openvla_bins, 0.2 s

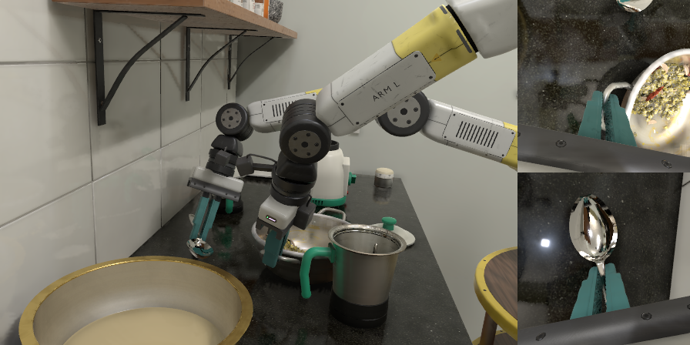R -131 138 977, -30 95 -7, -91 -31 -27, 8. L 24 148 804, -17 80 58, 48 -45 75, 8. Camera 1307, 5 -96 -26

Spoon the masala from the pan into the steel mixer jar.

123 140 131 129 127 129 0 128 128 128 128 128 128 1
